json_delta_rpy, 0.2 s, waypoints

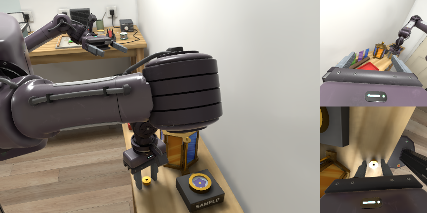R 354 -153 874, 1 0 -100, -99 -17 0, 42. L 428 298 1106, 41 -90 -14, -89 -43 17, 110. Base. Camera 148 -655 1449, 38 76 -52, 89 -45 -1

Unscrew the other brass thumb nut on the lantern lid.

{"right": {"position": {"x": -0.2, "y": 0.1, "z": 0.4}}, "left": {"position": {"x": 0.0, "y": -0.2, "z": 0.1}, "rotation": {"roll": 0.1, "pitch": 0.0, "yaw": 0.0}}, "base": {"forward": -0.1, "left": -0.2, "turn_left": 0.0}}
